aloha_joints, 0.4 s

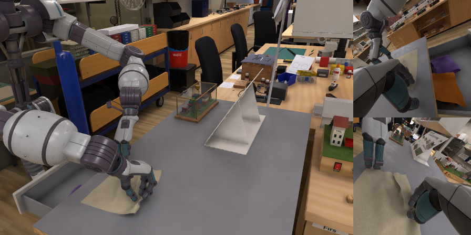R joints 73 35 -79 51 110 -55 -64, 832 -266 878, 0 -1 -100, 42 91 -1, 10, tips 21 43 153, 30 73 155, 6 73 154. L joints 66 26 -80 88 67 -49 -8, 657 -94 878, 0 1 -100, -39 92 1, 45, tips 21 -26 153, 30 -91 154, 6 -92 155. Torso joints 568. Base. Camera 1278 -839 1506, -41 80 -44, 90 44 -3
[1.154, 0.449, -1.396, 1.535, 1.174, -0.849, -0.138, 0.38, 0.021, -0.026, 0.153, 0.030, -0.091, 0.154, 0.006, -0.092, 0.155, 1.277, 0.611, -1.377, 0.884, 1.926, -0.962, -1.125, 0.08, 0.021, 0.043, 0.153, 0.030, 0.073, 0.155, 0.006, 0.073, 0.154, 0.568, 0.000, 0.000, 0.000]

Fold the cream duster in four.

[1.155, 0.442, -1.375, 1.570, 1.037, -0.884, 0.085, 0.38, 0.021, -0.025, 0.153, 0.030, -0.091, 0.154, 0.005, -0.091, 0.155, 1.288, 0.721, -1.404, 1.074, 1.847, -0.870, -0.892, 0.15, 0.021, 0.039, 0.153, 0.030, 0.077, 0.155, 0.006, 0.077, 0.154, 0.568, 0.000, 0.000, 0.000]
